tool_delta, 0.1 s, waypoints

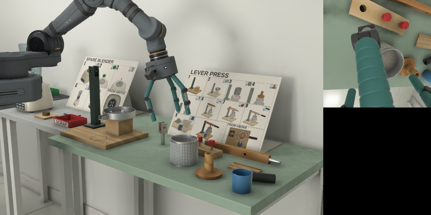R 42 333 1372, 24 97 -8, 94 -22 25, 125. Base. Camera 484, 0 22 98, 100 0 0

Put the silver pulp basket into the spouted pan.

R476510512504495496501 B500500500
